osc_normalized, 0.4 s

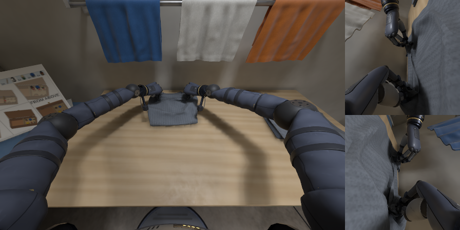R 769 -103 856, 63 0 -77, 33 90 27, 0, tips 14 42 123, 21 51 126, 2 50 126, -13 47 121, -28 49 109. L 769 101 858, 64 0 -77, -33 90 -27, 2, tips 13 -39 124, 21 -53 126, 4 -57 127, -13 -47 121, -28 -49 109. Base. Head 0 46. Camera 131 0 1321, 70 0 -72, 0 -100 0

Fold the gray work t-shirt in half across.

[0.005, 0.003, -0.027, 0.000, -0.014, 0.002, 1.00, 0.000, 0.000, 0.000, 0.000, 0.000, 0.000, 0.000, 0.000, 0.000, 0.000, 0.000, 0.000, 0.000, 0.000, 0.000, 0.006, 0.000, -0.027, -0.004, -0.007, 0.004, 0.99, 0.000, 0.000, 0.000, 0.000, 0.000, 0.000, 0.000, 0.000, 0.000, 0.000, 0.000, 0.000, 0.000, 0.000, 0.000, 0.000, 0.000, 0.000, 0.000, 0.000]
